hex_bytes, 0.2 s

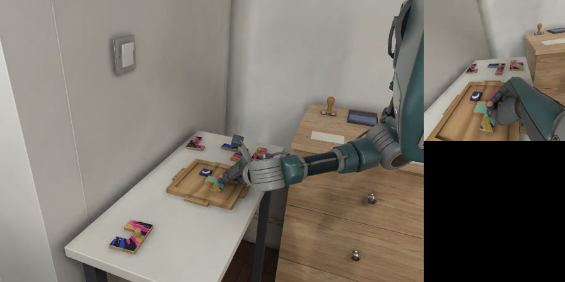R 50 518 838, -65 67 36, 45 -4 89, 4, tips 16 33 124, 16 59 126, 7 45 63, -10 43 56, -22 42 51. Base. Camera 550, 1 43 90, 100 -3 0

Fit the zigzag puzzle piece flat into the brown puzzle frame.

8108037F2800800800EFC8047E58047FC824803800800800800800800800800800800800800
